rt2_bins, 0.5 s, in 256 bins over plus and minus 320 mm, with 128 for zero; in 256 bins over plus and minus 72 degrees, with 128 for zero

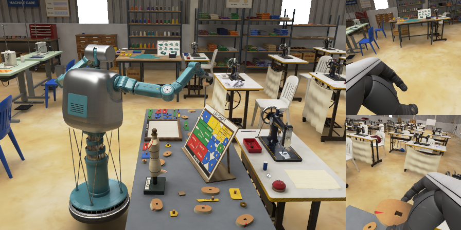R 548 -648 316, 51 28 -82, 48 -88 0, 33, tips 15 12 125, 15 76 125, 6 45 64. L 538 371 283, 45 -34 -82, -64 -76 -3, 18, tips 15 -24 124, 15 -70 125, 7 -43 74. Base. Camera -1559 -1513 854, 83 45 -33, 48 -88 1

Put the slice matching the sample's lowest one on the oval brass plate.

0 128 128 120 128 128 128 207 129 128 128 128 128 128 128 128 128 128 128 128 128 128 128 208 128 128 128 128 128 128 128 128 128 128 128 128
